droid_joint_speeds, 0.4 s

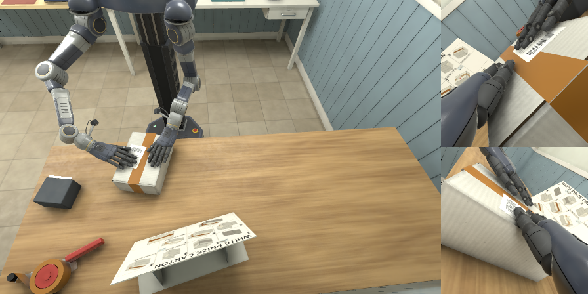R joints 22 67 -94 47 138 -48 -86, 592 -4 855, 7 35 -94, 16 92 35, 31, tips 55 104 74, 27 144 96, 4 155 100, -17 145 97, -40 123 85. L joints 60 6 -58 102 22 -49 -21, 531 180 856, 35 -6 -94, -90 26 -35, 29, tips 55 -104 74, 27 -143 97, 4 -154 102, -17 -146 96, -40 -124 84. Torso joints 592. Base. Camera 1025 484 1745, -54 -4 -84, -12 99 3

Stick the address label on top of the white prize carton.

[0.02, 0.00, 0.01, -0.01, 0.00, -0.03, -0.02, 0.70, 0.000, 0.000, 0.000, 0.000, 0.000, 0.000, 0.000, -0.005, 0.005, -0.002, 0.003, -0.008, 0.000, 0.000, 0.000, 0.00, 0.00, 0.00, 0.00, 0.00, 0.00, 0.01, 0.85, 0.000, 0.000, 0.000, 0.002, -0.001, -0.001, 0.000, 0.000, 0.000, 0.000, -0.002, -0.002, 0.000, 0.000, 0.000, 0.000, 0.000, 0.000, 0.000]
